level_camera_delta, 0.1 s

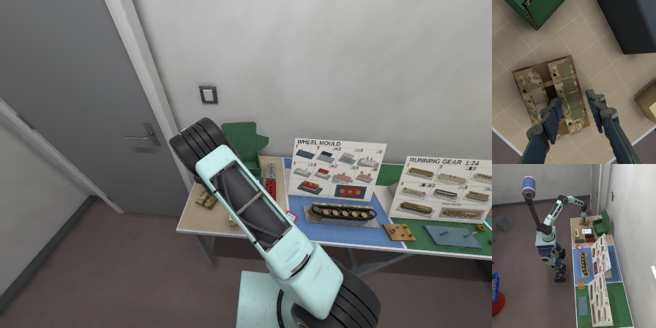R -164 701 473, 16 98 -8, 89 -18 -42, 43. Base. Head 6 46. Camera 747, 0 72 70, 100 0 0

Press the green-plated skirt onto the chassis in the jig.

R496504502500500500500 B500500500
